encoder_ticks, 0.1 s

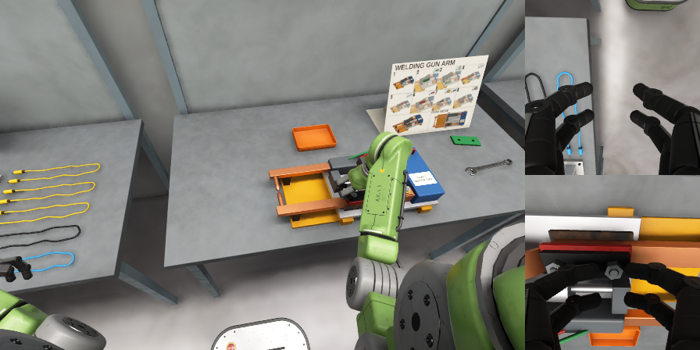R joints 25 -15 59 65 141 124 19, 486 -365 103, 17 1 -98, -6 100 0, 25, tips 18 -20 130, 18 20 131, -18 20 130, -18 -20 130. L joints 57 -21 84 50 61 -149 5, 303 534 183, 0 0 -100, -100 0 0, 45, tips 18 31 147, 18 -30 147, -18 -30 147, -18 30 147. Torso joints 791. Base. Head -9 54. Camera 104 -10 796, 57 -9 -81, -15 -99 0
2335,1876,2719,2787,3657,3461,2266,25,18,-20,130,18,20,131,-18,20,130,-18,-20,130,2692,1814,3008,2615,2746,347,2104,45,18,31,147,18,-30,147,-18,-30,147,-18,30,147,791,0,0,2048,1949,2666

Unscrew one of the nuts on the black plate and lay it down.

2312,1884,2693,2818,3593,3463,2619,25,18,-21,130,18,20,131,-18,20,130,-18,-21,130,2691,1813,3012,2612,2748,344,2107,45,18,31,147,18,-31,147,-18,-31,147,-18,31,147,790,0,0,2048,1950,2666
